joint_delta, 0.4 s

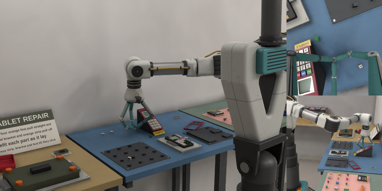R joints 76 19 -82 81 73 -90 25, 661 -33 0, 0 0 -100, 81 59 1, 9, tips 0 -10 167, 10 6 168, -9 5 168. Torso joints 322. Base. Camera -651 942 608, 76 -59 -26, -62 -79 -1

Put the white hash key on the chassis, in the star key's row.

R506632469769520489218497t500500500i498499499m501499499 B500500500
